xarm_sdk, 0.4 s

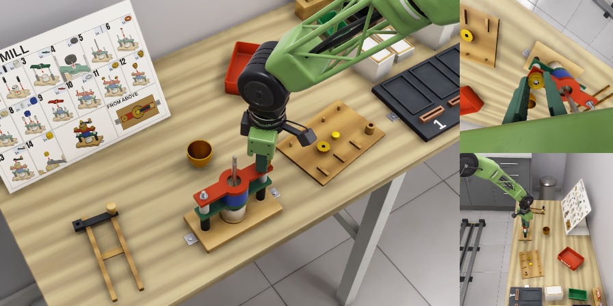R 865 51 136, 0 0 -100, -28 96 0, 26. Base. Camera 576 704 1099, 30 -53 -79, -87 -50 1
arm.set_servo_cartesian([865.2, 51.3, 136.1, 180.0, -0.1, -163.4])
arm.set_gripper_position(214)
base.move(0.0, 0.0, 0.0)

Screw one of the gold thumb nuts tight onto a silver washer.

arm.set_servo_cartesian([865.3, 51.2, 136.8, 180.0, -0.1, -162.5])
arm.set_gripper_position(297)
base.move(0.1, 0.0, 0.0)
